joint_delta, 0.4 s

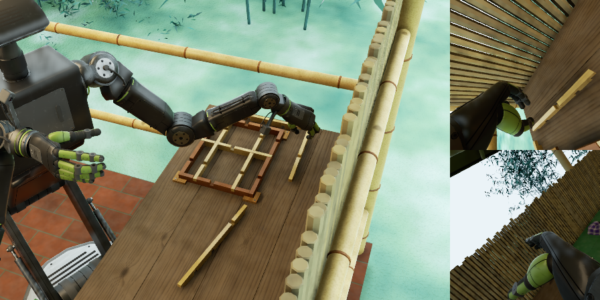R joints 61 20 -30 139 20 -89 117, 449 -25 1297, 49 86 -11, 87 -47 15, 96, tips 15 -12 123, 21 106 124, 4 106 125, -13 107 122, -28 104 102. L joints 30 28 42 76 -8 -72 -34, 427 703 889, -21 42 -88, -90 -43 1, 25, tips 15 -27 124, 24 -67 125, 6 -67 125, -10 -41 65, -21 -38 60. Torso joints 428. Base. Camera 1230 -379 1998, -55 50 -66, 69 72 -3

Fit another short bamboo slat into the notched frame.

L490494502489498521508499i500500500m500500500r500500500l500501500
